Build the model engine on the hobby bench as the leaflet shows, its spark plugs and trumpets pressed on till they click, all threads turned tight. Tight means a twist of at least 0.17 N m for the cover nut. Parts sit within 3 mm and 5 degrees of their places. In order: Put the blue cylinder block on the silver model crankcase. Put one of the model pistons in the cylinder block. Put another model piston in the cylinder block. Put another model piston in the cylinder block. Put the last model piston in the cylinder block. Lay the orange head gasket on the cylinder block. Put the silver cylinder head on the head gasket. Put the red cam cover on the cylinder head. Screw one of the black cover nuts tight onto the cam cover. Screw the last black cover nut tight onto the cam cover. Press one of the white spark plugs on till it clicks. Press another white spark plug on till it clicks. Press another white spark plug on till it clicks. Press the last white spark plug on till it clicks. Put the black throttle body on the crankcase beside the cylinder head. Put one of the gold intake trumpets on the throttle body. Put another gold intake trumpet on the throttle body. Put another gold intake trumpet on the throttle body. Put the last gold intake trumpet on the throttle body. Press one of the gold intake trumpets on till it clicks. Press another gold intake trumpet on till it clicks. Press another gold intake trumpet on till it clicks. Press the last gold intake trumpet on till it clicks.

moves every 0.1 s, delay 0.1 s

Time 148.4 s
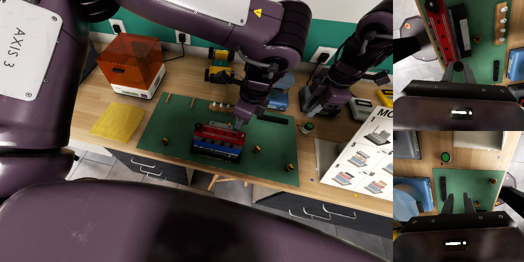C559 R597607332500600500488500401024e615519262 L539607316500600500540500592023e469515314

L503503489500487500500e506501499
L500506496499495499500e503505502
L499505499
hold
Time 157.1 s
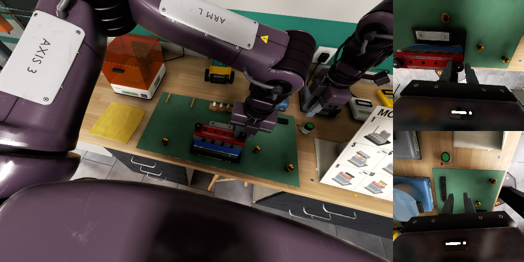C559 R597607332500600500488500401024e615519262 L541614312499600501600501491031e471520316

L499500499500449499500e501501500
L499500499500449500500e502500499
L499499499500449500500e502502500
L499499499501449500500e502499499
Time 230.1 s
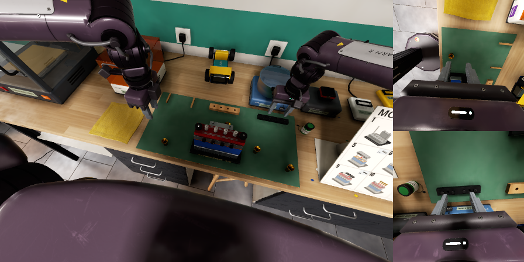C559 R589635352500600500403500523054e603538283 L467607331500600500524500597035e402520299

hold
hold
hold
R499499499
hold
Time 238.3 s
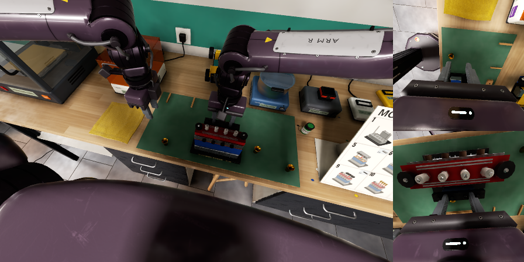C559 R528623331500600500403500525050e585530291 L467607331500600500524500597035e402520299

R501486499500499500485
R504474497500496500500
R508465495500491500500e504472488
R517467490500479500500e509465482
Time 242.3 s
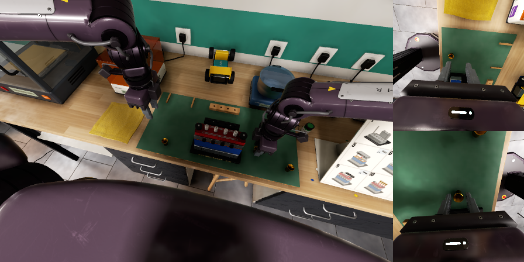C559 R563643313500600500475500403035e612534274 L467607331500600500524500597035e402520300

hold
hold
hold
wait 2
R500491499
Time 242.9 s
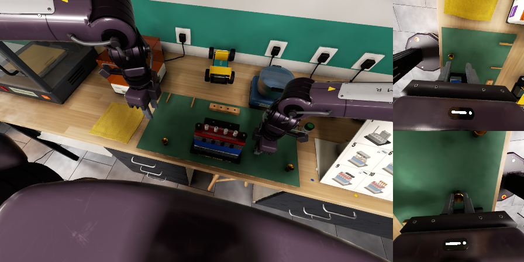C559 R563643313500600500475500403021e612534274 L467607331500600500524500597035e402520300

R500481499
R500468499
R499459499
R494456502
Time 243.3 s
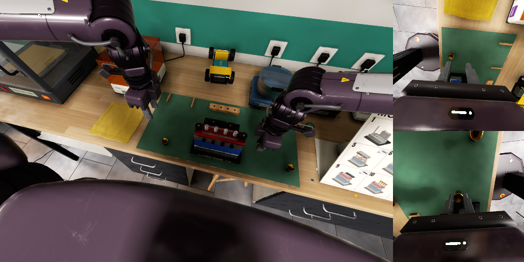C559 R563630313500600500475500403021e614528270 L467607331500600500524500597035e402520299

R487457507e488477501
R475462515
R465470523
R460483525
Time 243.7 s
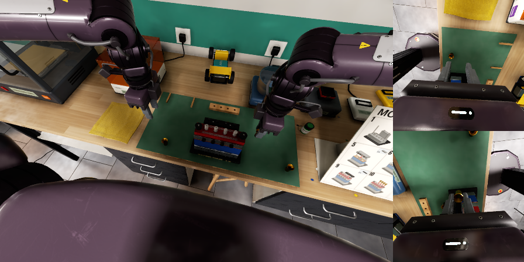C559 R552614320500600500475500403021e606519275 L467606331500600500524500597035e402520300

R461494524
R471499517
R482500510
R493503504
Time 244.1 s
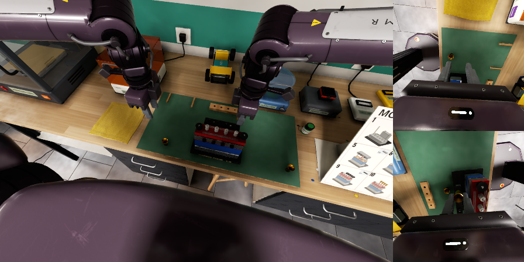C559 R540612328500600500475500403021e594520283 L467607331500600500524500597035e403520299

R499506500
R501505499
hold
hold
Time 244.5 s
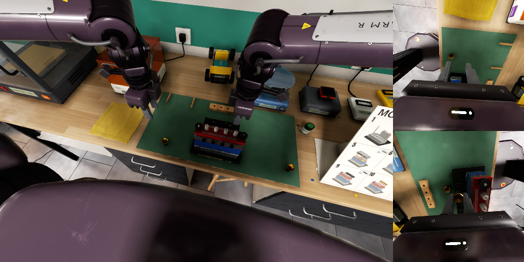C559 R539614329500600500475500403021e593521284 L467606331500600500524500597035e402520299

hold
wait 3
R501500498
R502502498
R501504498
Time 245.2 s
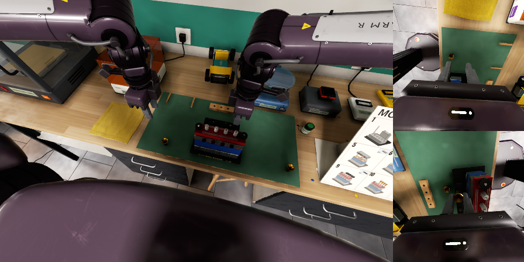C559 R539615328500600500475500403021e594521284 L467607331500600500524500597035e402520299

R501504499500499500500e497498501
R501504499e496499502
R500503499
R500502499
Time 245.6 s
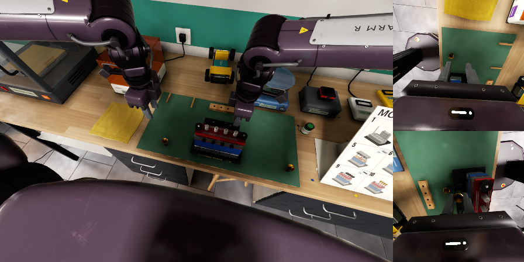C559 R539617328500600500476500403021e593521284 L467607331500600500524500597035e402520299

hold
R501500498
hold
hold
R501500499
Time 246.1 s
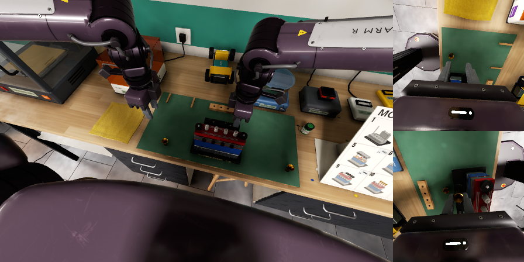C559 R539617328500600500476500403021e593521284 L467607331500600500524500597035e402520299

R500501499
R500501499
hold
R501500499
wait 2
R501500499500500500510
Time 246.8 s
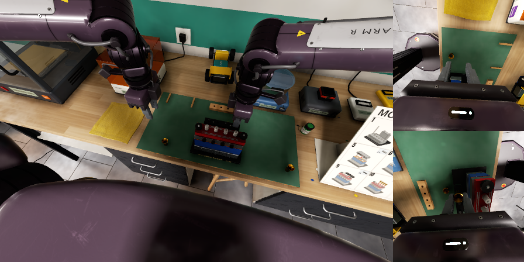C559 R539618329500600500476500403021e593522284 L467607331500600500524500597035e402520300

hold
hold
hold
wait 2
R500495498
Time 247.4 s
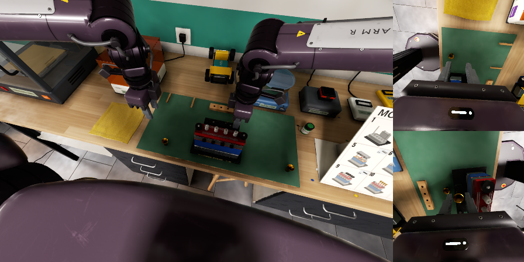C559 R539618328500600500476500403031e593522284 L467607331500600500524500597035e402520299

R500486499
R502480498
R503478497501499500500
R510484492500494500505
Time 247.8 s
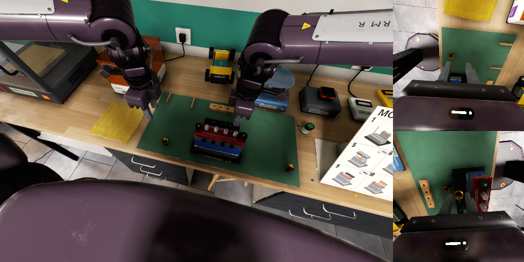C559 R539612328500600500476500403031e594518282 L467607331500600500524500597035e402520299

R522493485500487500500
R534502478500481500500
R542509472500477500500e532498473
R545517469500474500500e533502470
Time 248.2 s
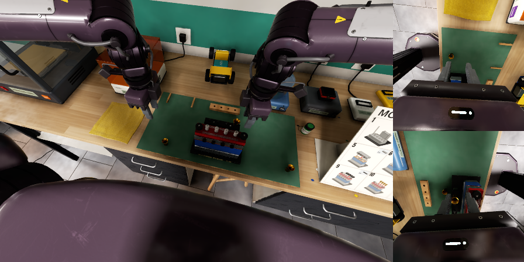C559 R550610321500600500499500400036e606517273 L467607331500600500524500597035e402520299

R546524469500473500500e533508470
R546529469500473500500
R546533469500473500500e533525468
R545533469500473500500e531530466
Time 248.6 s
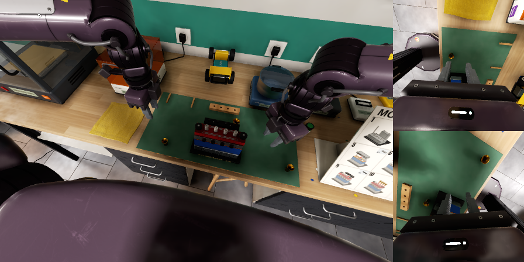C559 R570621308499600500539501408036e621523258 L467607331500600500524500597035e402520300

R544527470500474499500e528531463
R536519475500478499500
R524512482500485499500
R513506490500492500500e507510485
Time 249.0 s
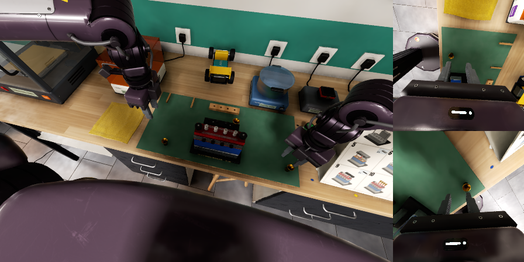C559 R587633297500600500568500427036e630533244 L467606331500600500524500597035e402520300

R505502496500497500500e503506494
Re500502501
hold
hold
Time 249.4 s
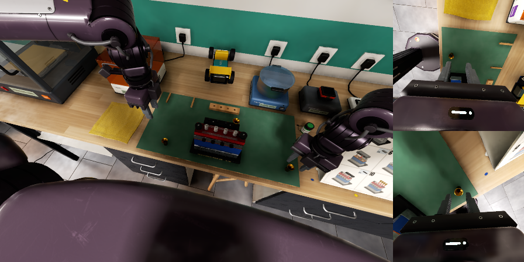C559 R590633295500600500571500430036e631535242 L467606331500600500524500597035e402520300

R499505499
R499511499e501508504
R500514499e500512506
R500515499e499510507
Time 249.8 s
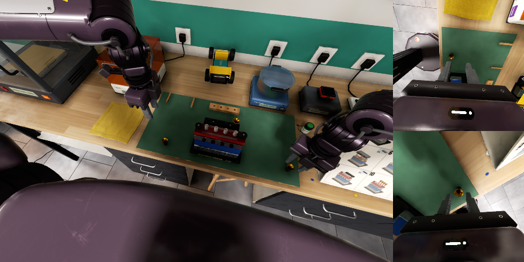C559 R589637295500600500571500430036e631538243 L467606331500600500524500597035e402520300

R500513499e500509504
R500509499e499508504
R500505499e500505502
R499502499e499506503
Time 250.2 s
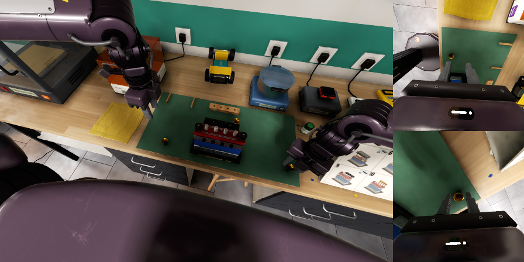C559 R590642295500600500571500430036e631541244 L467606331500600500524500597035e402520300

Re500503501
R500500499
hold
R500499499500500499465
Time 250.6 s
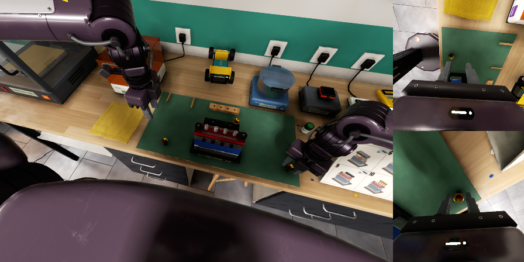C559 R589643295500600500571500430036e631542244 L467606331500600500524500597035e402520300

hold
hold
hold
hold
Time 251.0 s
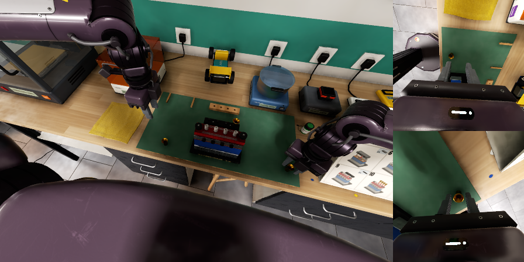C559 R590643295501600500571499430022e631541244 L467606331500600500524500597035e402520300

hold
hold
hold
R499491500
R497481501500501500500
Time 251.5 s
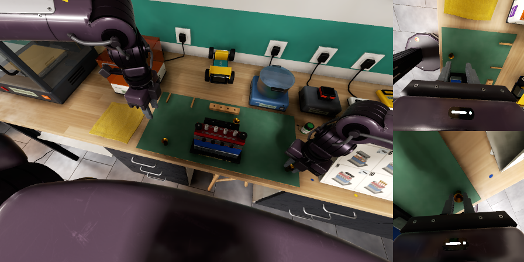C559 R589641295501600500571500430021e631541244 L467606331500600500524500597035e402520300

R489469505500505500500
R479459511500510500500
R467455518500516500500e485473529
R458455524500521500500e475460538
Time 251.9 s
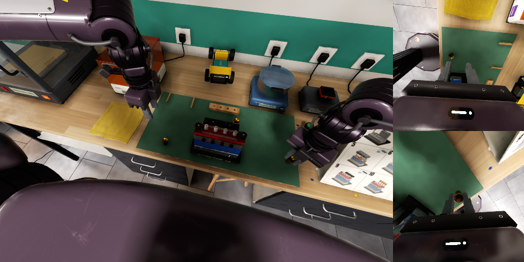C559 R581625301500600501560500420021e628534249 L467606331500600500524500597035e402520300

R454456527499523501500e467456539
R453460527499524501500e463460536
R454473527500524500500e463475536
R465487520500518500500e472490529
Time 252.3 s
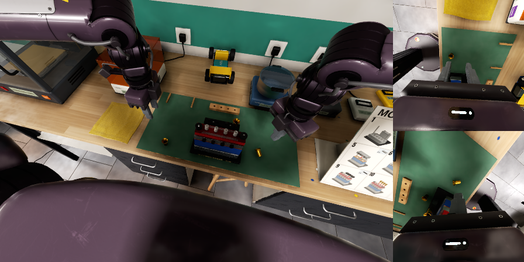C559 R561609313501600500528500404000e613517265 L467606331500600500524500597035e402520300

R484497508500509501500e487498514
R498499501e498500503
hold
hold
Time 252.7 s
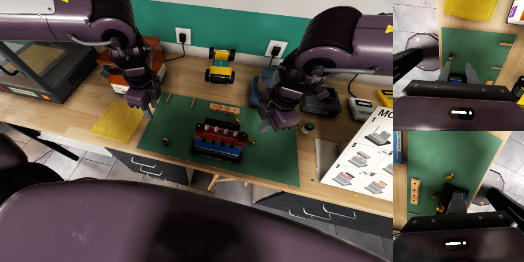C559 R556608315500600500520500402000e610517268 L467607331500600500524500597035e402520300

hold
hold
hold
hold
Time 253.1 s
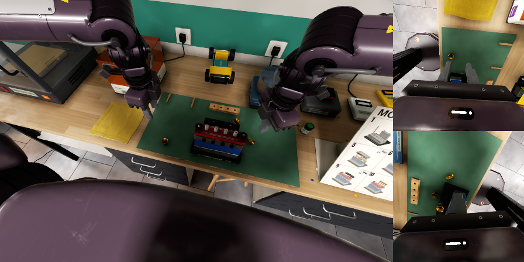C559 R557608315500600500520500402000e610517268 L467607331500600500524500597035e402520300

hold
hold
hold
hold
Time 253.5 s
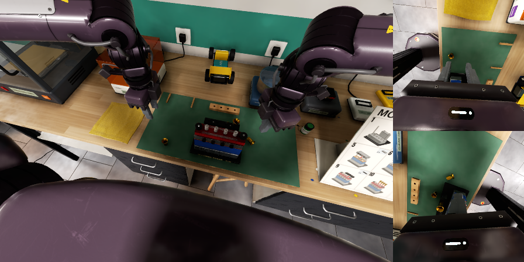C559 R557608315500600500521500402000e610517268 L467607331500600500524500597035e402520300

R501504501500507502529
R501511504500516504500
R503522509500527506500
R504531514501537509500
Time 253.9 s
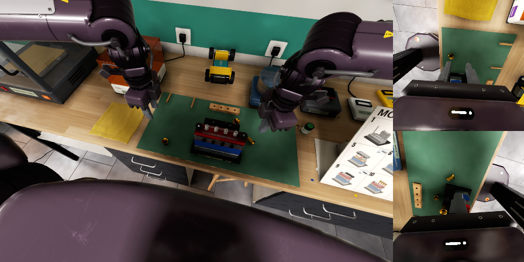C559 R557613318494600500497500400000e613522269 L467607331500600500524500597035e402520300

R505537516502542510500e515531498
R505539516504542509500e514530496
R504538512504534507500e509527498
R503534508503523505500
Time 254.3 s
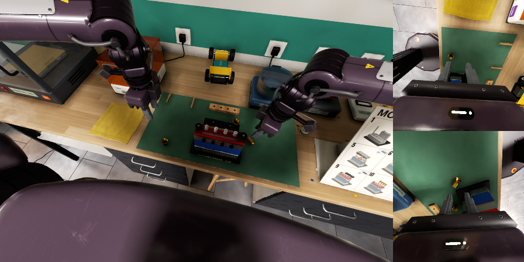C559 R559630324484598511442500419029e618535267 L467607331500600500524500597035e402520300

R501524504502511502500
R500515501
R500507500501500500500
hold
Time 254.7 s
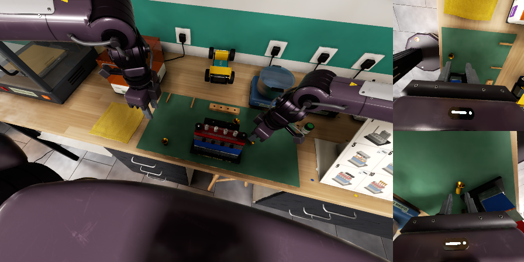C559 R559638326484598514434500425029e619540268 L467607331500600500524500597035e402520299

hold
hold
R499503499
R498509500
R497513501
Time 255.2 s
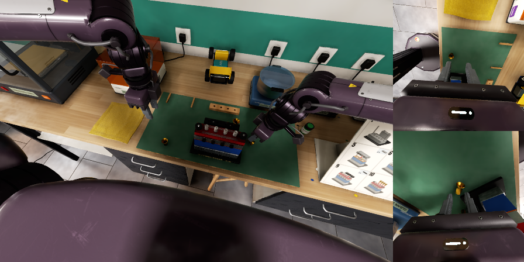C559 R559639326484598514434500425029e619541269 L467607331500600500524500597035e402520300

R497514501
R498512501
R499509500
R499505500
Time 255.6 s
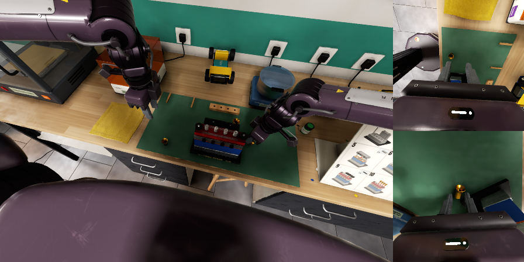C559 R558645327484598514434500425029e617544271 L467607331500600500524500597035e402520299

R500503499501501500495
R501501500501507500500
R502500501500513500500
R502499502500515500500
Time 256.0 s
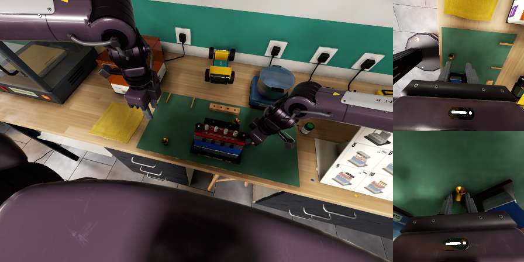C559 R558647327485598516429500430024e617545271 L467607331500600500524500597035e402520300

R502499502500514500500e497500503
R502499500500508500500
hold
R500499499
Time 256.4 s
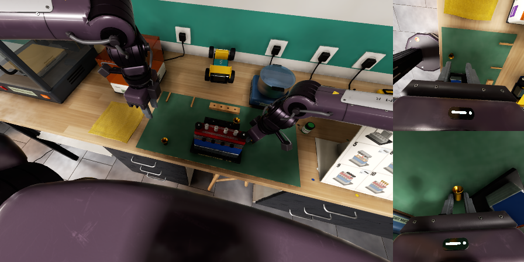C559 R559645328487598518419500442024e617543271 L467605331500600500524500597035e402520299

R500500499500500500476
hold
hold
hold
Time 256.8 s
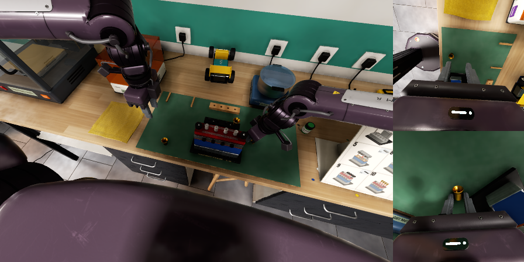C559 R559645328487598518419500442020e617544271 L467605331500600500524500597035e402520299

hold
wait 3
R500498499
R500497498
R501494498
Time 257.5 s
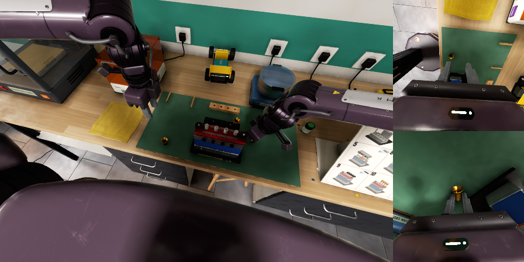C559 R559645328487598518419500442016e617543271 L467605331500600500524500597035e402520299

R501491498
R501488498500497500500
R502485497500492500500
R503482496499485500500
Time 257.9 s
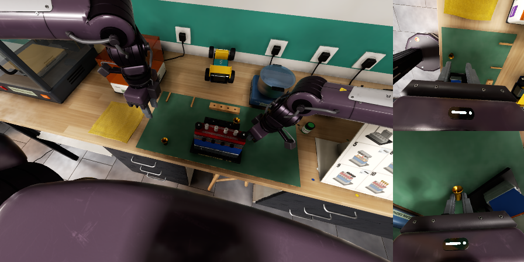C559 R559640327486598517422500437016e618541269 L467605331500600500524500597035e402520299

R503480497499479499500
R503479497499472498500e496484501
R504478497498466497500e492480504
R504477498498461496500e489480507
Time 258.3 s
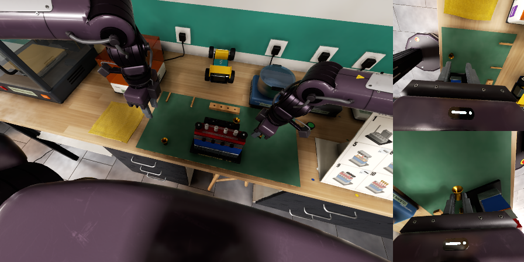C559 R561631326484598509454500411016e618534268 L467605331500600500524500597035e402520299

R504477499498457495500e485479510
R505478500499455494500e483477511
R505478501501455494500e482476509
R505478502502456495500e481476507
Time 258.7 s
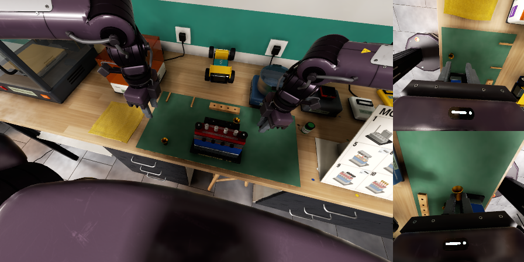C559 R563622326490599498519500402016e611524271 L467606331500600500524500597035e402520299

R505478504502456495500
R504478506503455495500
R503479507503455496500
R501479509503455498500e489487501
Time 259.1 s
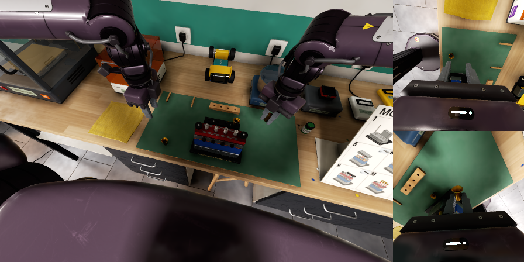C559 R564612329498600498576500436016e605514272 L467605331500600500524500597035e402520299

R499480511503455500500e492491501
R496482512503456503500e493491499
R494484513504456506500
R489486515507455509500e504502498
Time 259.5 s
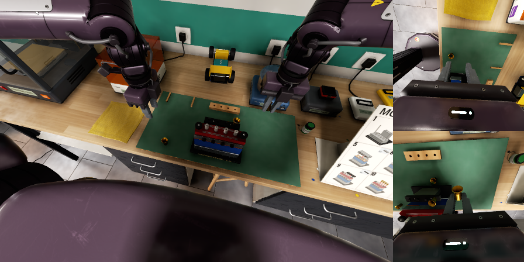C559 R563604335494600501600506498016e602510271 L467605331500600500524500597035e402520299

R485489516510455512500e510508498
R481494515513456515500
R479496514516457518500
R477498513520460520500
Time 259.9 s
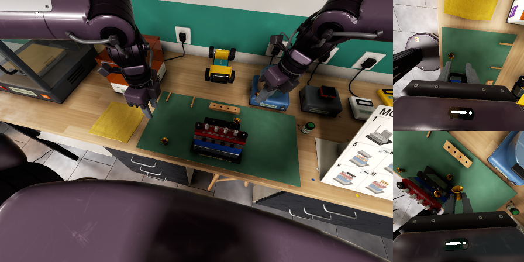C559 R555601342470595508576519562016e608514269 L467606331500600500524500597035e402520299

R475499511523464522500 L502499499
R475500510525471524500 L507498501
R475501509524478524500 L515496503
R476501508520485524500 L529493507
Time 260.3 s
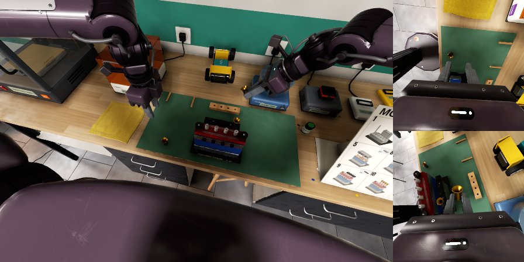C559 R543601347435574517534509593016e618526265 L470605332500600501524500597035e405519301

R478501507517491524500 L541490511
R482501505512496522500 L548486513e548479518
R484500503507499519500 L550483513e552475512
R487499502505500516500 L550479514e552481510
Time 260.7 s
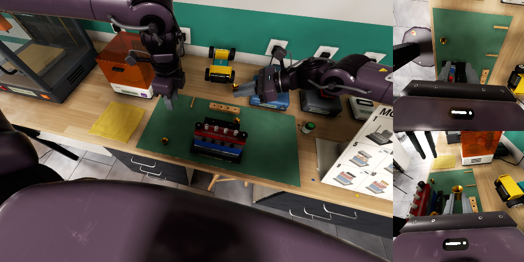C559 R535602350414546522525500597016e621541264 L489599338499600500524500597035e424510308

R489500501504500512500 L550478514e551488509
R492500500502500508500 L549479513e551492507
R495499500501500505500 L549480513e554490500
L549483514e557490495
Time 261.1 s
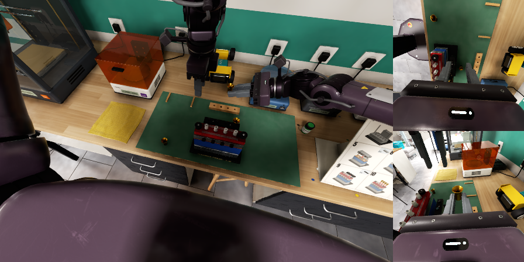C559 R531602351409533523524500597016e622547265 L512590344499600500524500597035e446504310

L548485514e556496494
L541489511
L532494508
R498500499 L517498505
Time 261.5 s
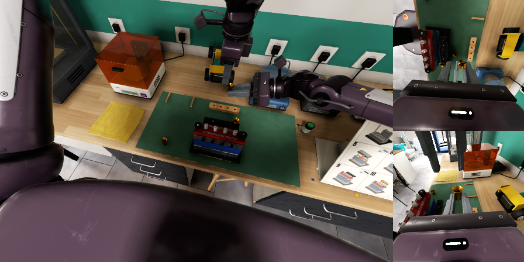C559 R531602351408533523525500597016e621548265 L530586350499600500524500597035e466504308

L505501502
L500506500
L499510499
L499507499
